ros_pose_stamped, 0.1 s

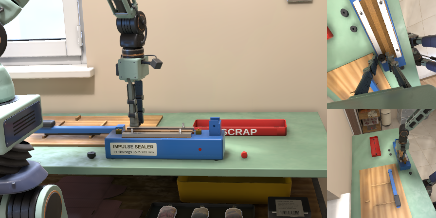R 417 -263 105, 0 1 -100, -99 16 0, 30. Base. Camera -1110 -613 504, 96 17 -23, 16 -99 -5
pose: {position: {x: 0.4173, y: -0.2630, z: 0.1050}, orientation: {x: -0.650, y: 0.760, z: 0.003, w: 0.001}}
gripper: {position: 0.0303}
base: {forward: 0.0000, left: 0.0000, turn_left: 0.000}

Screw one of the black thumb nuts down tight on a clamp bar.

pose: {position: {x: 0.4173, y: -0.2627, z: 0.1046}, orientation: {x: -0.814, y: 0.581, z: 0.000, w: 0.004}}
base: {forward: 0.0000, left: -0.0001, turn_left: 0.000}
